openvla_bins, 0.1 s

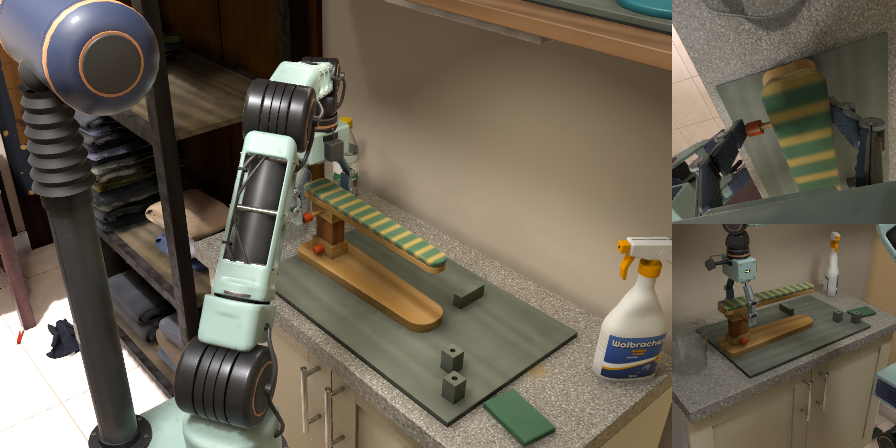R -28 -29 1473, 0 86 51, 79 -31 53, 109. Base. Camera 865, -1 -86 -51

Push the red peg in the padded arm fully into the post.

131 125 129 128 128 128 128 128 128 128
